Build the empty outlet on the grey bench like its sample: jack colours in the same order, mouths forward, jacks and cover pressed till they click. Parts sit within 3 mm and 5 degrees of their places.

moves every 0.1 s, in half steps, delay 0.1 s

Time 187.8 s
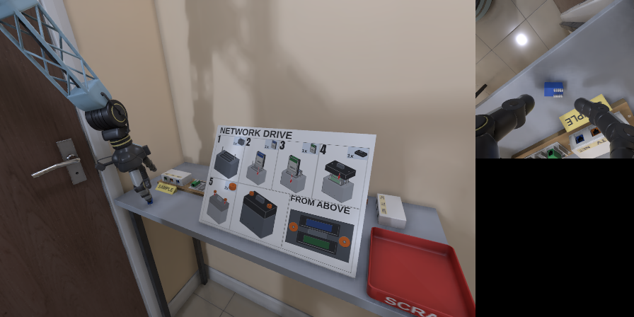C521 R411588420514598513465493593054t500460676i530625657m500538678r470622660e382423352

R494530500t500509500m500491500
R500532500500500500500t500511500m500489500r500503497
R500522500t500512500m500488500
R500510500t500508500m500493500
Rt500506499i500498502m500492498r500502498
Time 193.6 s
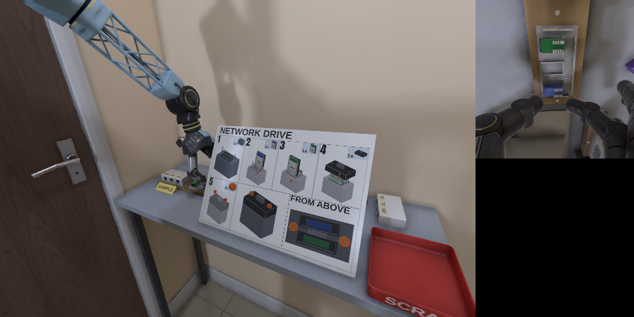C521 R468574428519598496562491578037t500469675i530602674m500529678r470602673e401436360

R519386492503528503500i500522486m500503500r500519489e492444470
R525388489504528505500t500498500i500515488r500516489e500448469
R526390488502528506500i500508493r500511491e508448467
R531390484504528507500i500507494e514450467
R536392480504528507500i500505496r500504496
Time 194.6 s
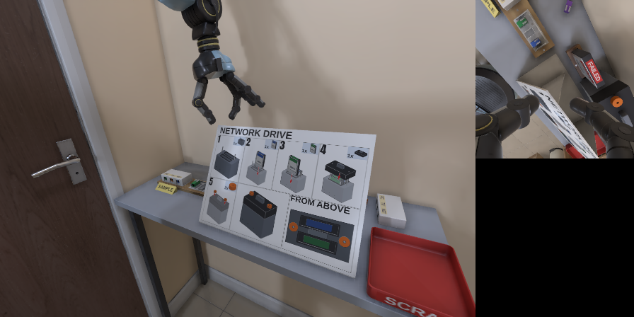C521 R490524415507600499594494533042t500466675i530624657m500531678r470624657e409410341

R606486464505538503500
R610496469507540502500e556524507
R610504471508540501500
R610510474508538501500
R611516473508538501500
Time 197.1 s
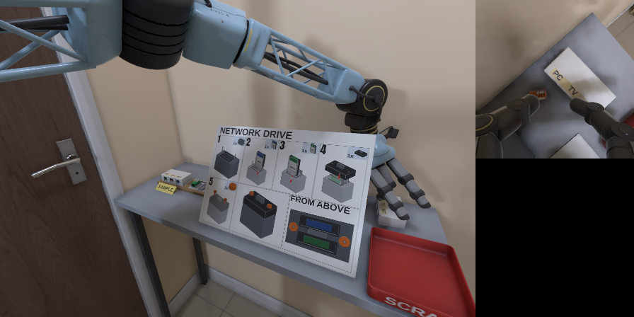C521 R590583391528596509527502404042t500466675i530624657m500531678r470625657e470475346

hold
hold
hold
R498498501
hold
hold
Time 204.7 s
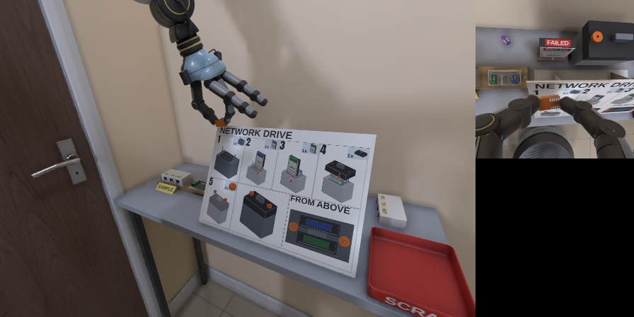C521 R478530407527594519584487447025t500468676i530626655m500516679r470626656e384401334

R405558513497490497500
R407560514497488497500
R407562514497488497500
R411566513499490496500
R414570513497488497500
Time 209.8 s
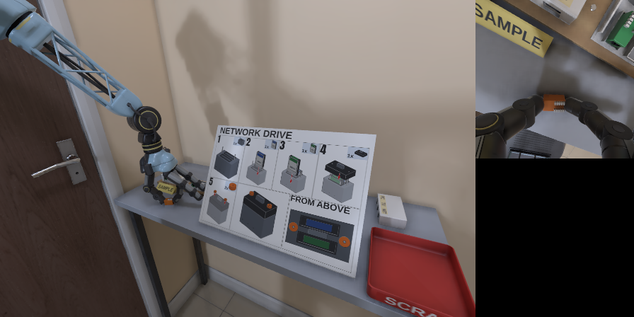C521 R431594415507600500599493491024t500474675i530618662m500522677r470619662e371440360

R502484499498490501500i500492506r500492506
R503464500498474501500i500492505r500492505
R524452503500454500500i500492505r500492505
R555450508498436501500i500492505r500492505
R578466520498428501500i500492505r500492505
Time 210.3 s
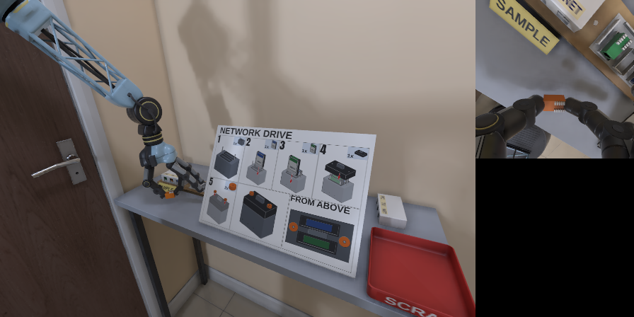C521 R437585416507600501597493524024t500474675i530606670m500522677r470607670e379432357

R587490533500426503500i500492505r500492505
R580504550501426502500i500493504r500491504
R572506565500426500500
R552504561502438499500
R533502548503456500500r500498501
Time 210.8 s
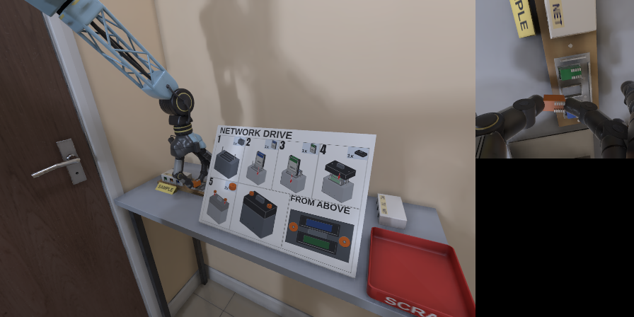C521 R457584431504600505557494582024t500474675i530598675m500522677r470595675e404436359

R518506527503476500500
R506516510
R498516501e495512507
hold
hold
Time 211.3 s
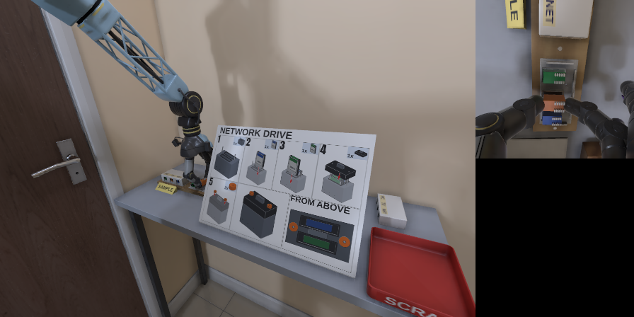C521 R459587433504600506551493586024t500474675i530598676m500522677r470595676e407439361

hold
R500502500
R497504500
R499508498
R500512500
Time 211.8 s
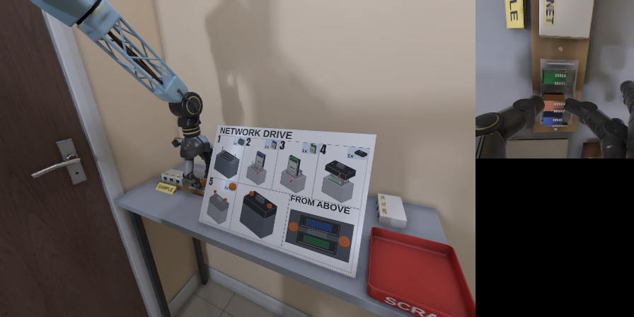C521 R459588433504600506551493585024t500474675i530598676m500522677r470595676e407440361

R500514500
R500514500
R499516498
R500520500
R500524500
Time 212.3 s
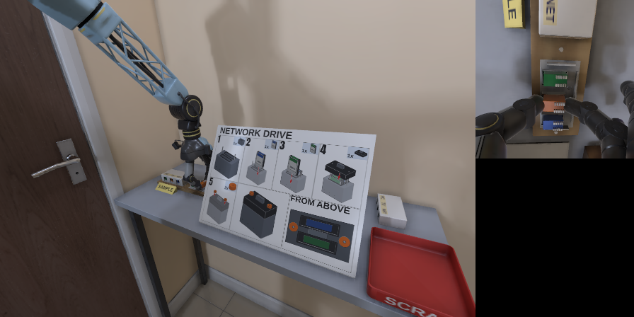C521 R459590433504600506551493585024t500474675i530598676m500522676r470595676e408441361

R500526500
hold
hold
R500508500
R499498498
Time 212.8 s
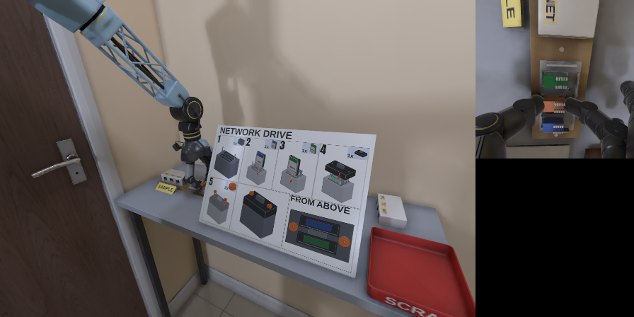C521 R459590433503600506551493585024t500475675i530598676m500522677r470595676e408442362

R499496498
hold
R500498500
hold
Rt500516495m500474490
R500500500t500506498m500491497
R500502500t500499500m500500501
R500504500m500501500
R502500499
R506478492499504498500t500499500m500501500
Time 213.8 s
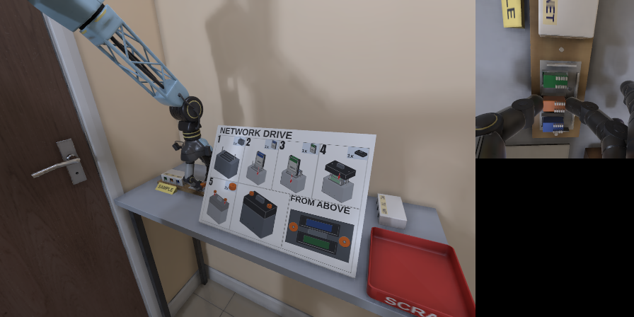C521 R459590433504600506552493585029t500473675i530598676m500525678r470594676e408441361

R514450485495510497500t500497500m500502500
R521416479493516495500t500492500i500509495m500507500r500510495
R530396474493522495500t500489500i500516491m500511500r500519489
R539390469492524497500t500488500i500520487m500513500r500520489
R547392465490524501500t500487500i500517487m500513500r500519487e495458475
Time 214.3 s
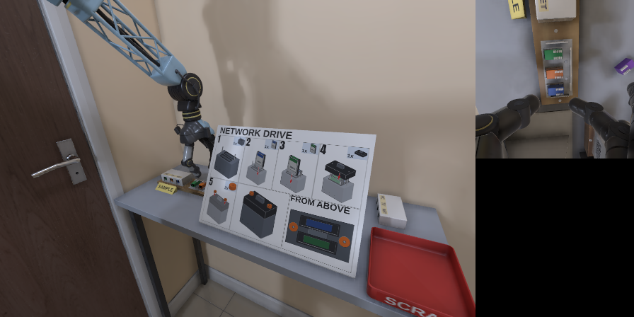C521 R466568427508600500564495576047t500463675i530612667m500534678r470610668e403429356

R555398466492524507500t500487500i500511491m500512500r500512491e515462474
R564404464495526510500t500487500i500510491m500512500r500509493
R574410460496526511500t500488500i500508493m500511500
R581414462495526512500t500492500
R588422467496526514500i500503497r500501499
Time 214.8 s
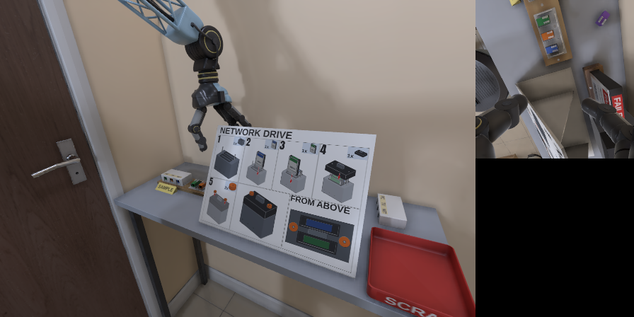C521 R483542417499600495581504559080t500447676i530620661m500551678r470624657e412419348

R596430470498526513500i500503497
R604438474499526511500i500505496
R608448478498526510500i500503497e578528496
R614462479499528508500e581538499
R615478480501528504500i500505496
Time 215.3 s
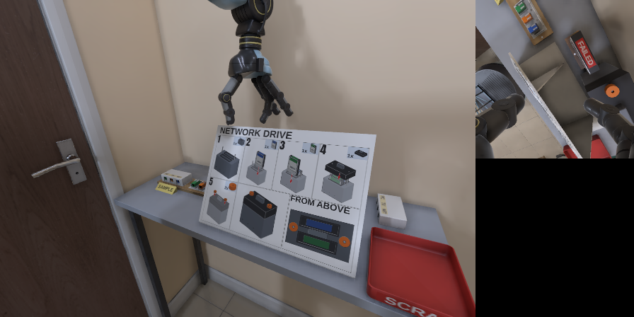C521 R514525410487599496593513534083t500445676i530619662m500552678r470625657e433424345

R619492479501528502500i500503497
R619506479503528500500i500503497
R615522475504528499500i500505496
R612532467506526495500i500503497
R607538458506524492500i500503497
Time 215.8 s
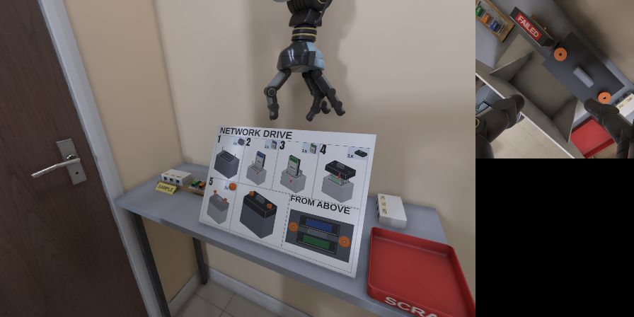C521 R546529402488599502599512510083t500445676i530619662m500552678r470625657e456437342

R603544454506522492500i500505496e557542483
R600550451506520492500i500505496
R596554449506520492500i500505496
R593556449506522492500i500505496
R591562453508522491500
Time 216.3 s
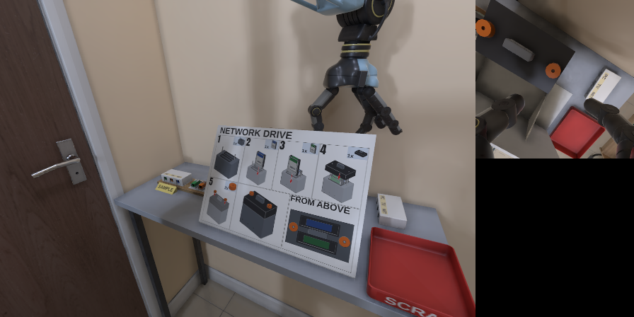C521 R572543389495600508599506490083t500445676i530623659m500552678r470625657e473450335

R585576461508522491500
R578586468506524489500i500502498
R568596478507526486500
R561604488508526485500e521564500
R556608491508526485500e518572503
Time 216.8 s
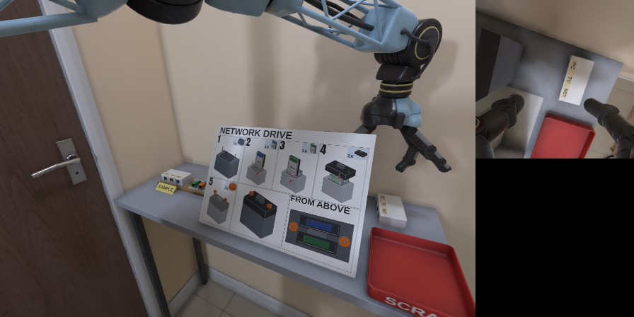C521 R591565383505599513595499470083t500445676i530623659m500552678r470625657e484467330

R551606495508526488500i500503497
R540584497506520489500
R527558498505514490500
R513528502
hold
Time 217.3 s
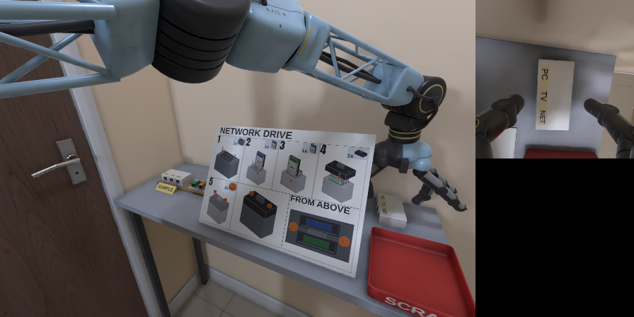C521 R600585382514598516589494455083t500445676i530622659m500552678r470625657e489482329

hold
R498500501502500499500
hold
hold
R502510499t500502500i500502498m500498500
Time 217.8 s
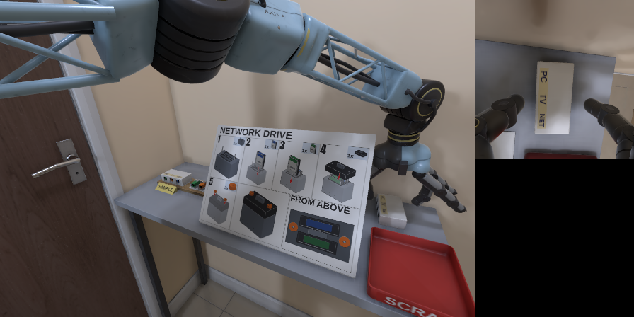C521 R600585382515597516589494455083t500445676i530622659m500552678r470625657e488481329

R503520500t500506500m500495500
R503530500t500509500m500491500
R500532500t500511500m500489500
R499522498t500512500m500488500
R502510499t500503500m500499500
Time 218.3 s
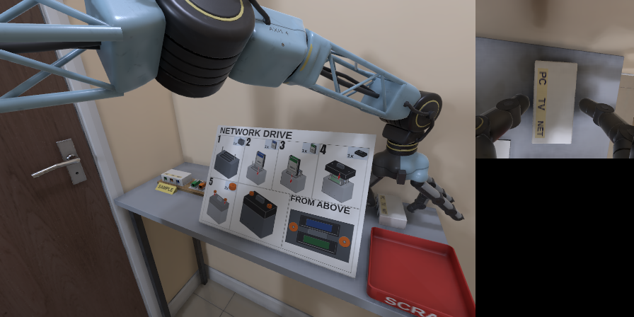C521 R601591382515597516589494455062t500455676i530621660m500541678r470625657e489487328

Rt500506499i500502498m500490498r500497502
Rt500501500i500503497m500499500r500500499
Rt500504500m500495500r500501499
R497494500t500506499i500503497m500492499r500501500
R490474503503498500500t500515497i500499500m500478494r500497503
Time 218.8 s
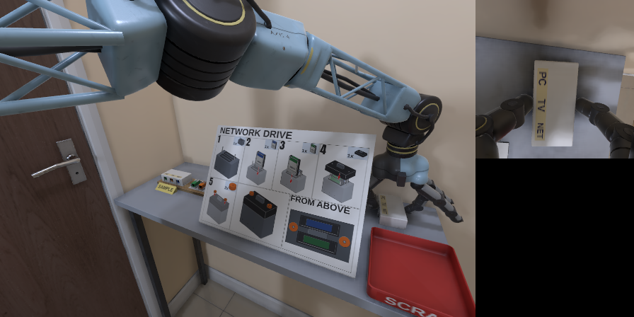C521 R601591382515597516589494455056t500459676i530620661m500538678r470625656e490487328

R481448508503494500500t500522494i500496503m500466489r500493506
R469414513504490502500t500523494i500494505m500466488r500493506
R459392517504488505500t500524494i500495504m500465489r500492506
R455382518505488503500t500524494i500496503r500492506e461396513
R449384520505486503500r500492506e455400512
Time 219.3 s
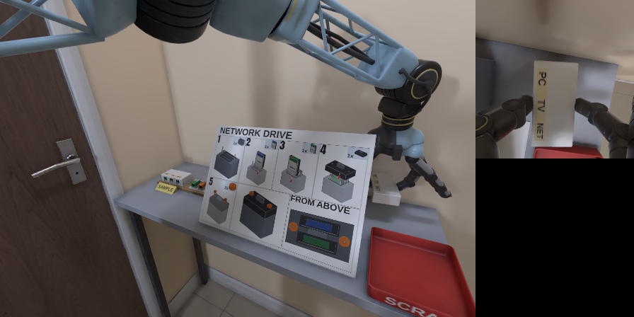C521 R591566386512597523593497464052t500460675i530611668m500536677r470614666e482463332

R441388524505486503500i500497502m500465488r500492505
R436394526505488503500r500492505
R425408533504488502500r500492505
R413424543504488499500t500523494i500499500r500492505
R401446554503488497500i500499501m500466489r500492504
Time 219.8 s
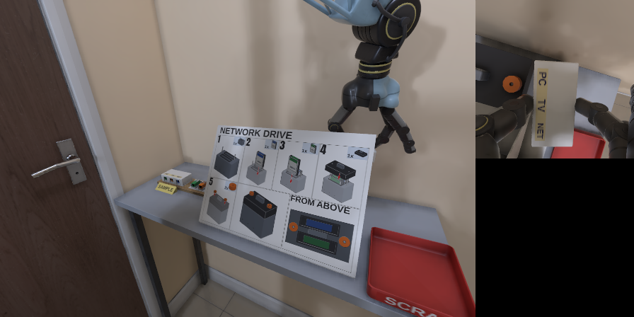C521 R573542394509595529596499473052t500461675i530608670m500536677r470603672e466436333

R395466559502488496500i500498501r500495502e419444525
R392484561499490496500i500496502r500497501
R392492564498490494500i500498501r500496501
R390496563499490493500i500497502
R390500563500490494500i500496502r500497501
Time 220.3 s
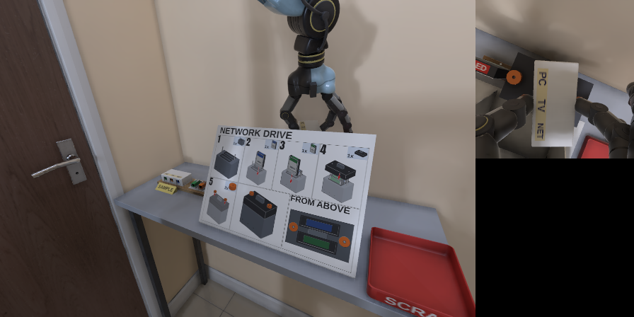C521 R543537411512594531598493483052t500461675i530605672m500536677r470595676e444423339

R390506563499490496500
R392508564498492494500i500499501e422488525
R390514563499492493500i500498501e417494526
R389518561498490491500
R392522556498486491500i500502499
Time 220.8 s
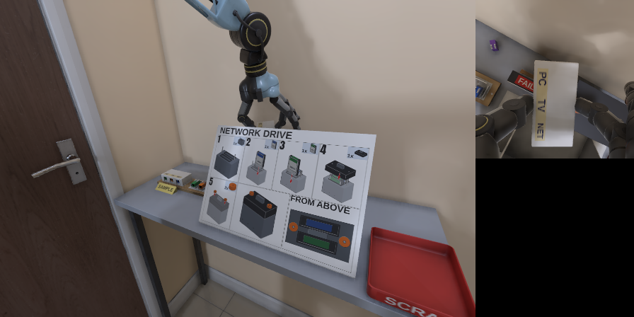C521 R513541428515594532599487492052t500461675i530600675m500536677r470594676e423419345

R392528553497482490500i500501499
R390538544494476490500
R388546538491468489500i500501499
R392554527484454490500i500499500e451520523
R399562518476442494500i500497501e467530526
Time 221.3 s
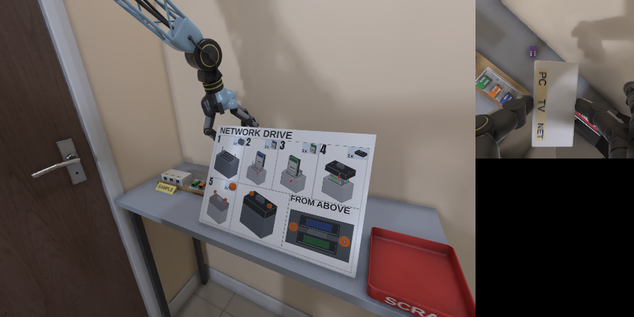C521 R480554440515595527593478527052t500461675i530601674m500536677r470594676e407421350

R414572513474436501500e502538524
R433578508478434508500i500496502e535542522
R454580502487432516500i500496502e571542515
R469580498494434521500
R482566494500448521500
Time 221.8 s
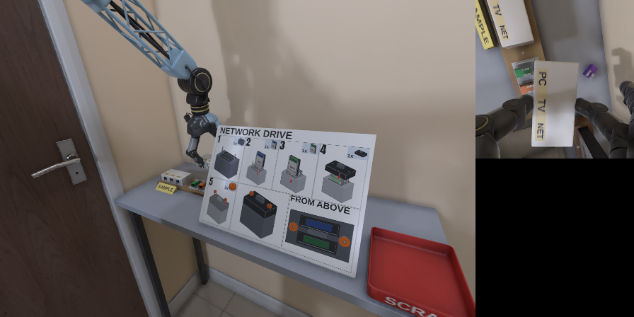C521 R465573441495599516564491576052t500461675i530595676m500536677r470594676e417433356

R490544495504466517500
R496518495505482509500
hold
hold
R500500500500502503500
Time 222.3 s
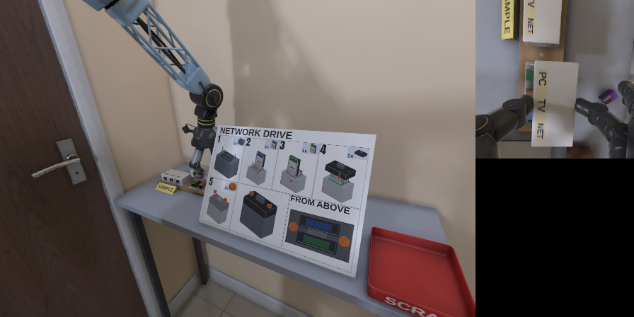C521 R464579440485597516551493586052t500461675i530595677m500536677r470594676e426436355

hold
hold
R491502487
R484506472
R484510472
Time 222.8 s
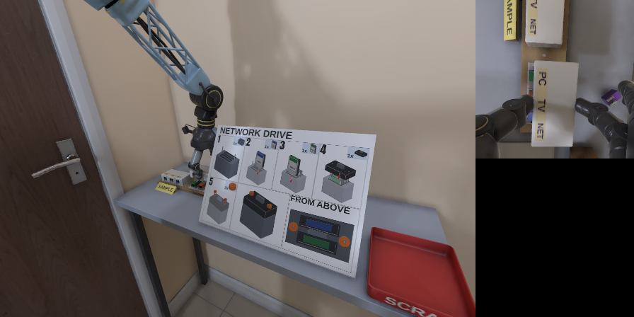C521 R462580437484597516551494586052t500461675i530595677m500536677r470594676e427435354

R489514481
R495518491
R500520497500498500500
R500518500
R500514500
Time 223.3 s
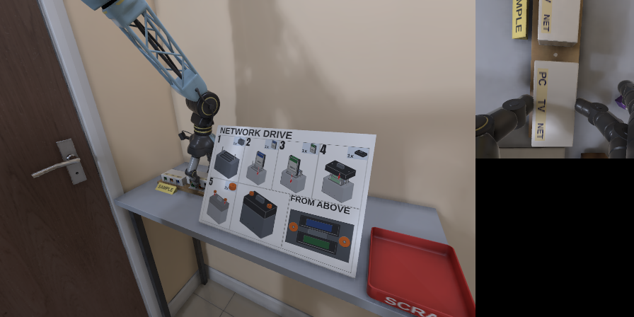C521 R460585435484597516550494586052t500461675i530595677m500536677r470594676e428436355

R500512500
R502510499
R503512500
R501510502
R500506500
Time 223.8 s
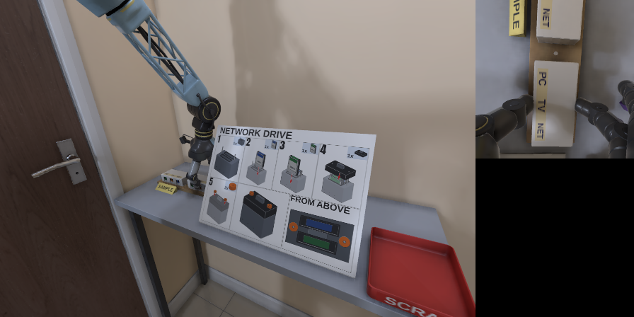C521 R461588435484597516550494586052t500461675i530595677m500536677r470594676e428438355

R500502500
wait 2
R500504500t500512498m500482496
Rt500500499m500499500
Rt500499500m500501500
R500506500
Rt500499500
Ri500502499m500501500r500502499
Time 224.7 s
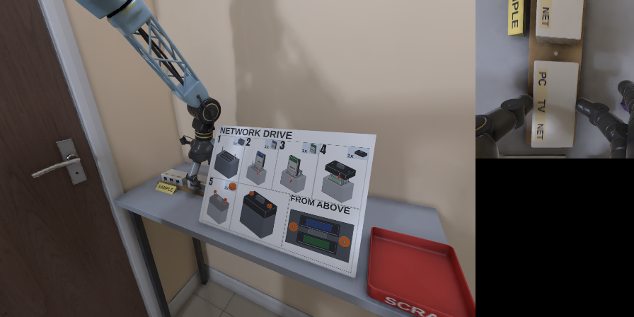C521 R461589435484597516550494586056t500459675i530595677m500538678r470594676e429439356

R502494499t500495500i500504498m500505500r500504498
R502488499t500492500i500516491m500509500r500517491
R500472500i500522487r500520489
R499458498500502500500t500496501i500522486m500504501r500517490
R495460494499508498500i500514489r500514490
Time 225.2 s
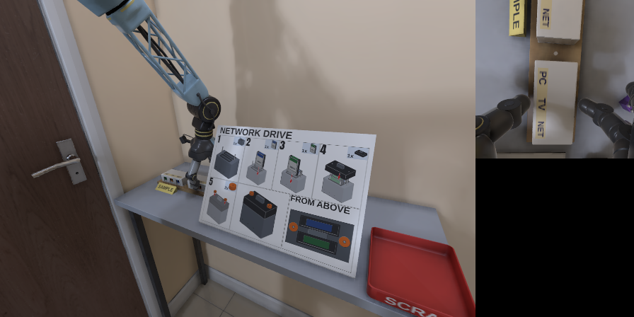C521 R461585435484597517551494586071t500452675i530612667m500546678r470611667e428435354

R487474488499516498500i500508493r500511492
R472490477500524500500t500501500i500505496m500499500e464470492
R463502463500530500500i500503497r500505496
R467504465500526500500i500505496
R476506476500518500500i500503497
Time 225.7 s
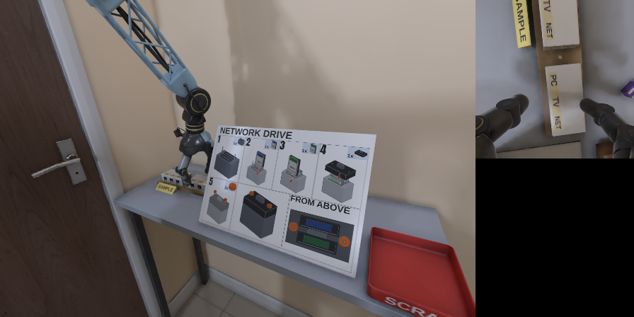C521 R454581428488597520568493573071t500452676i530622659m500546678r470625657e419426351

R488514489
R495520497
R500522500
R500520500
R499524498
